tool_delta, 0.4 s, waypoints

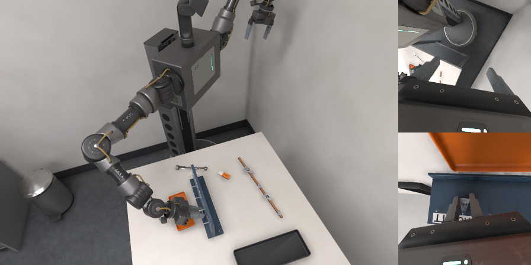R -75 966 416, 82 56 12, -31 26 91, 23. L 248 590 1184, -26 96 -7, 88 27 40, 110. Base. Camera 1029, -6 74 67, 100 8 0

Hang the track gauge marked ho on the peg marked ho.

R500500500500500500515 L500500500
